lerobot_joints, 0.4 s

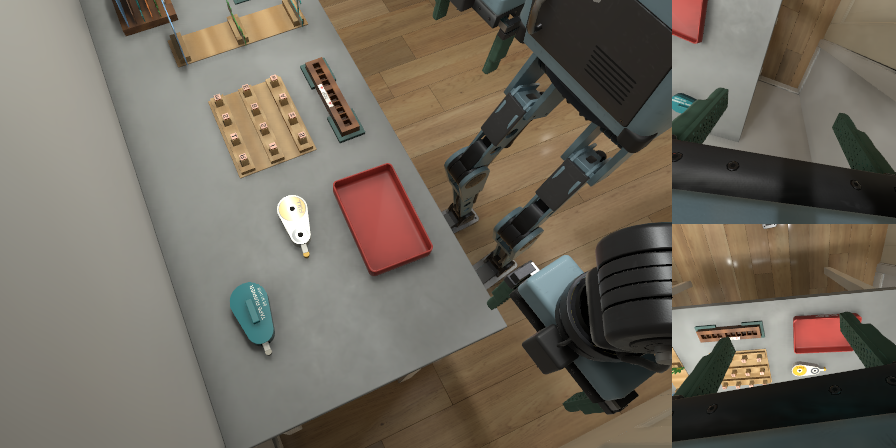R joints 105 26 -76 129 100 -101 105, 290 -71 289, 2 0 -100, 0 100 0, 110. L joints 102 47 -66 86 87 -112 38, 517 325 332, 2 0 -100, 0 100 0, 110. Torso joints 494. Base. Camera 740 292 856, -21 -34 -92, -85 53 0
{"right_j1.pos": 105.3, "right_j2.pos": 25.5, "right_j3.pos": -75.8, "right_j4.pos": 129.3, "right_j5.pos": 100.2, "right_j6.pos": -100.6, "right_j7.pos": 104.9, "right_grip.pos": 100, "left_j1.pos": 101.8, "left_j2.pos": 47.0, "left_j3.pos": -66.1, "left_j4.pos": 85.8, "left_j5.pos": 86.7, "left_j6.pos": -112.0, "left_j7.pos": 37.9, "left_grip.pos": 100, "t1.pos": 494.4, "forward.pos": 0.0, "left.pos": 0.0, "turn_left.pos": 0.0}

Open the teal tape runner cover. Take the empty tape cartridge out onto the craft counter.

{"right_j1.pos": 100.9, "right_j2.pos": 26.0, "right_j3.pos": -76.8, "right_j4.pos": 127.7, "right_j5.pos": 98.7, "right_j6.pos": -100.2, "right_j7.pos": 102.5, "right_grip.pos": 100, "left_j1.pos": 95.5, "left_j2.pos": 44.6, "left_j3.pos": -62.8, "left_j4.pos": 82.8, "left_j5.pos": 83.2, "left_j6.pos": -113.2, "left_j7.pos": 36.0, "left_grip.pos": 100, "t1.pos": 506.1, "forward.pos": 0.0, "left.pos": 0.0, "turn_left.pos": 0.0}
